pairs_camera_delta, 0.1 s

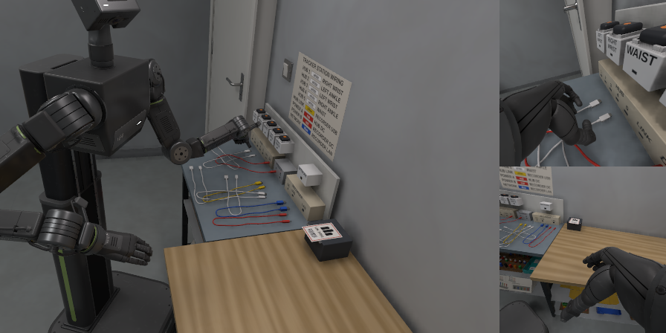R -297 202 895, -11 47 88, 99 6 10, 81, tips 13 -10 103, 18 89 104, 3 90 105, -11 90 102, -24 88 86. L -12 -101 1722, 34 69 64, 45 48 -75, 17, tips 14 -19 90, 14 -60 91, 6 -36 62, -8 -33 56, -18 -33 50. Base. Camera 843, 10 -86 -49

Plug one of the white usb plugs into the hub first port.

R: position x=+0 y=+0 z=+0 rotation rx=-0.1 ry=+0.0 rz=+0.0 thumb thumb_x=+0 thumb_y=+0 thumb_z=+0 | L: position x=-29 y=-22 z=+60 rotation rx=+0.6 ry=-2.1 rz=-1.6 grip=-1 thumb thumb_x=+0 thumb_y=+0 thumb_z=+0 index index_x=+0 index_y=+0 index_z=+0 middle middle_x=+0 middle_y=+0 middle_z=+0 ring ring_x=+0 ring_y=+0 ring_z=+0 little little_x=+0 little_y=+0 little_z=+0 | base forward=+0 left=+0 turn_left=+0.0
